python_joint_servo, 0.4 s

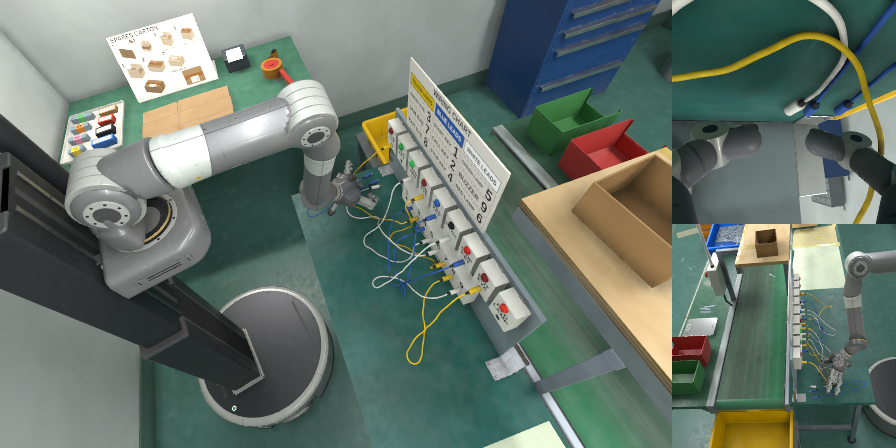R joints 11 82 18 105 12 -60 -91, 651 113 798, 72 17 -67, -13 98 11, 34, tips 0 -30 158, 30 125 157, 0 27 160, -30 123 158. Torso joints 958. Base. Camera 286 -576 1781, 17 53 -83, 87 -48 -13
arm.servo_j([0.185, 1.439, 0.321, 1.838, 0.214, -1.048, -1.584])
arm.gripper.move(0.034)
arm.move_thumb(0.000, -0.030, 0.158)
arm.move_index(0.030, 0.125, 0.157)
arm.move_middle(0.000, 0.027, 0.160)
arm.move_ring(-0.030, 0.123, 0.158)
torso.move(0.958)
base.move(0.000, 0.000, 0.000)

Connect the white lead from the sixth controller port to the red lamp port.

arm.servo_j([0.122, 1.391, 0.287, 1.745, 0.180, -0.728, -1.676])
arm.move_thumb(0.000, -0.031, 0.158)
arm.move_index(0.030, 0.125, 0.156)
arm.move_ring(-0.030, 0.125, 0.157)
torso.move(0.959)
